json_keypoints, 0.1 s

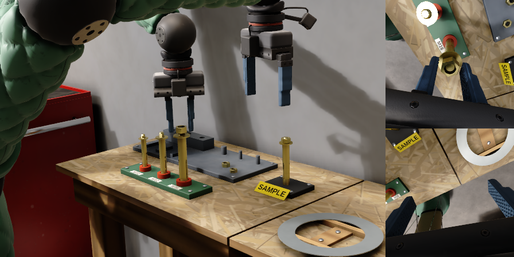R 619 -418 250, 0 0 -100, 0 -100 0, 110. L 553 -161 141, 0 0 -100, 91 -41 0, 33. Camera -20 -1440 506, 41 87 -26, 90 -44 -5
{"right": {"points": [619.6, -418.6, 369.5, 619.4, -353.4, 249.6, 619.4, -483.4, 249.4]}, "left": {"points": [552.7, -161.2, 261.1, 577.2, -171.6, 141.1, 528.7, -150.0, 141.1]}}

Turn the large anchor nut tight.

{"right": {"points": [620.5, -417.6, 369.5, 620.1, -352.3, 249.7, 620.2, -482.3, 249.4]}, "left": {"points": [554.3, -160.6, 260.6, 563.5, -164.3, 140.6, 545.2, -156.1, 140.6]}}
